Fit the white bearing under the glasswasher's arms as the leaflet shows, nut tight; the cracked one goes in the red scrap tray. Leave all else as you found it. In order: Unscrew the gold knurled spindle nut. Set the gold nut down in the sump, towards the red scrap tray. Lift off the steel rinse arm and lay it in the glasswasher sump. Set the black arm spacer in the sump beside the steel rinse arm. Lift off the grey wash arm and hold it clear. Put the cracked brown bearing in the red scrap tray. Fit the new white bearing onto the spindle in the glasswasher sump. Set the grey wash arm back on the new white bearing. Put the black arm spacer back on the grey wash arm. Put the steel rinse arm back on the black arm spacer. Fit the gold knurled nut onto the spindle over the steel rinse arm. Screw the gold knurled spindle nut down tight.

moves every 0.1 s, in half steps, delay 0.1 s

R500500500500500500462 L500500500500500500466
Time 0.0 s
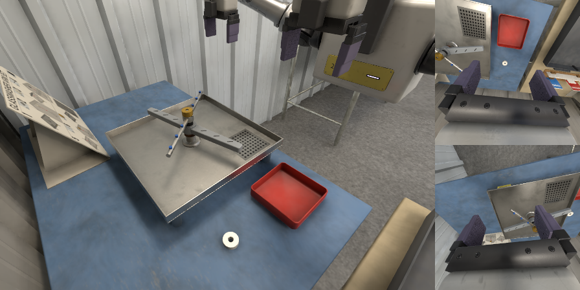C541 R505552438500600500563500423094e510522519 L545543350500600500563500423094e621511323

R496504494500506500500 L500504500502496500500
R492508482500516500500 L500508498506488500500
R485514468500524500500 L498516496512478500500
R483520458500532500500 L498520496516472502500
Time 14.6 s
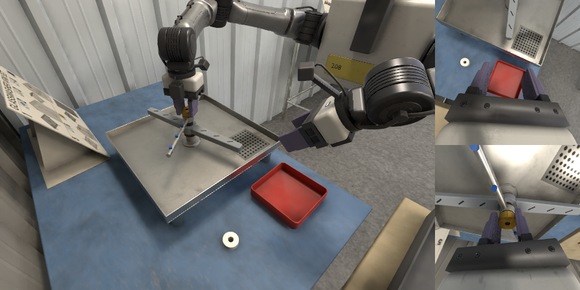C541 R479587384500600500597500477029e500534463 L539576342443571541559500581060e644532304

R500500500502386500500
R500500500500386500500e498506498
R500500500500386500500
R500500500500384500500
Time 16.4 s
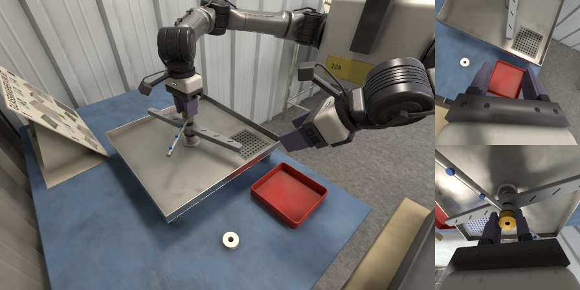C541 R479587384500600500428500570032e499541464 L539576341443571541559500581060e644532304

hold
R502500500
R502500500500508500500
R500500500500546502500
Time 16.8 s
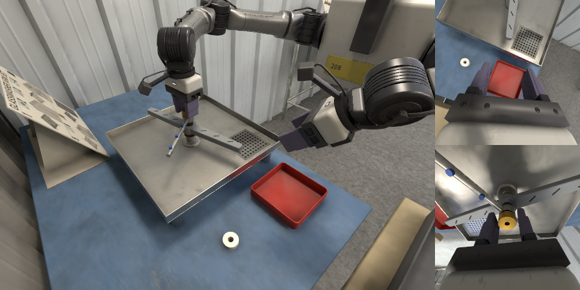C541 R479587384500600500430500571037e499541464 L539576341443571541559500581060e644532304

R500498500500588502500
R500498500500610500500e502490500
R500500500500614500500
R500500500500614500500e502490496
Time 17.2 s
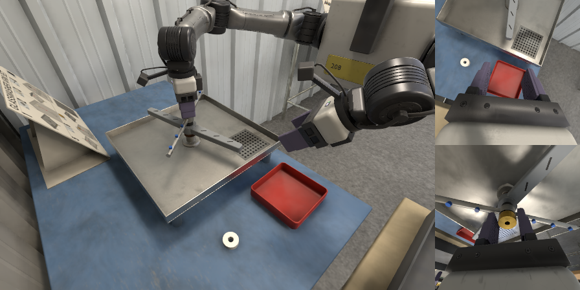C541 R479587384500600500484500599037e499540464 L539576341443571541559500581060e644532304

R500500500500614500500
R500500500498616500500e502488500
R500500500500614500500
R500500500500614500500e504486498
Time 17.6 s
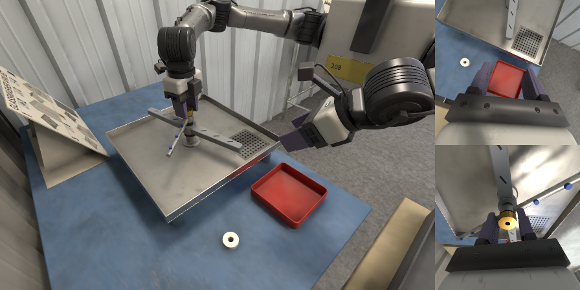C541 R479587384500600500570500571037e499537464 L539576342443571541559500581060e644532304

R500500500500614500500
R500498500500614500500
R500500500500614500500e504486498
R500500498500614500500
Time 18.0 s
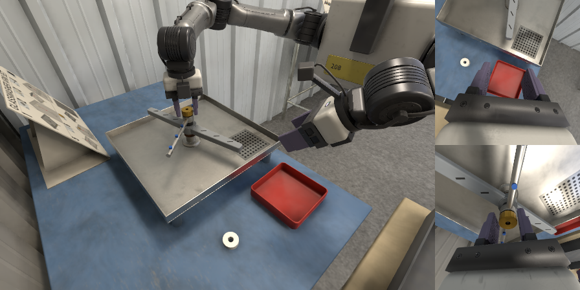C541 R479587384500600500600500496037e500535463 L539576341443571541559500581060e644532304

R500500498500614500500
R500500500500616500500e504488498
R500500502500616500500
R500500500500614502500e506482496
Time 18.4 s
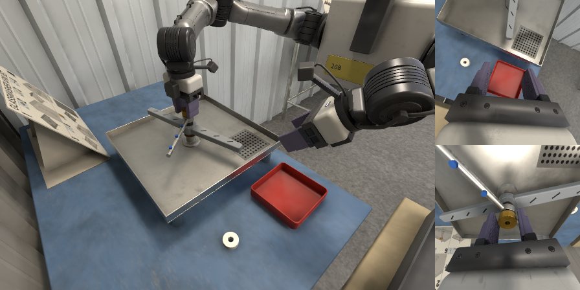C541 R479587384500600500563500423037e501533463 L539576341443571541559500581060e644532304

R500500500500614500500
R502498500498614500500e506480498
R500500500498614500500
R500500500500614500500
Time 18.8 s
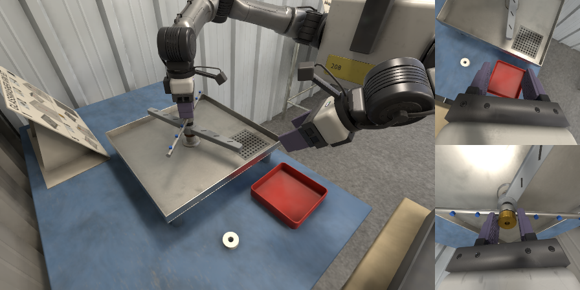C541 R479587384500600500495500400037e502530462 L539576341443571541559500581060e644532304

R500502500500614500500e508482494
R500500500500614500500
R500498500500614500500
R500500500500614500500e510480494
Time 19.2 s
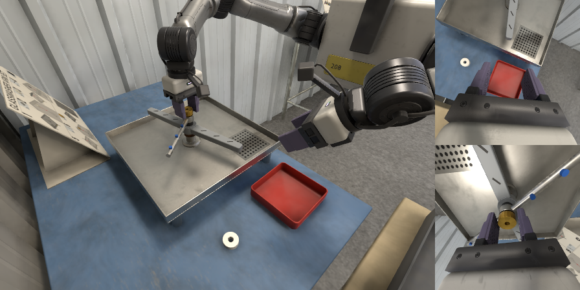C541 R479587384500600500416500445037e504526461 L539576341443571541559500581060e644532304

R500500500500606500500
R500498500500568500500
R500500500500526500500
hold
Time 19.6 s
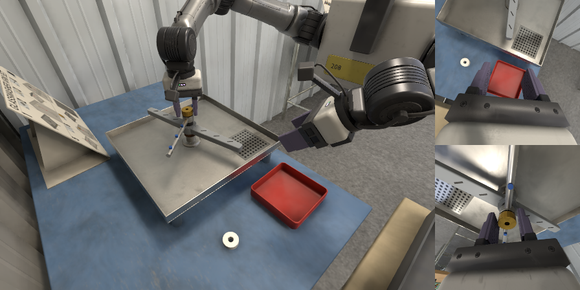C541 R479587384500600500400500493037e505523460 L539576341443571541559500581060e644532304

R500500500500500500479
hold
hold
hold
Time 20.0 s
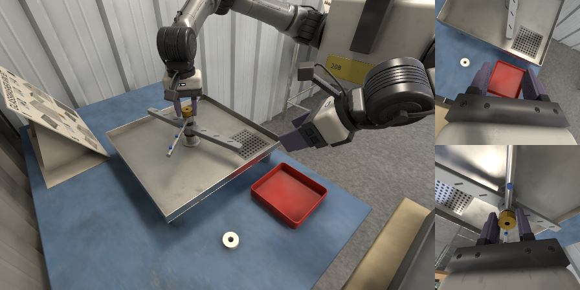C541 R479587384500600500400500493029e505523460 L539576341443571541559500581060e644532304

hold
hold
R500500500500492502500
R500500500500452500500
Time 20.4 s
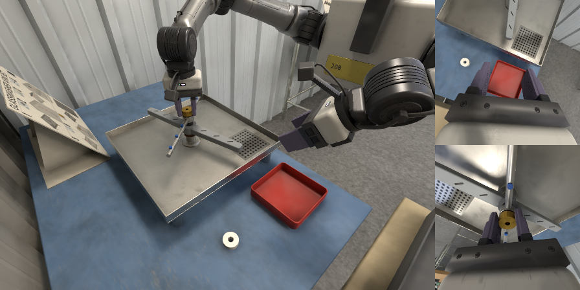C541 R479587384500600500400500491029e505523460 L539576341443571541559500581060e644532304

R500500500500410500500e494512506
R498500500500390500500
R498500500500386500500
R498500500500386500500e494514506
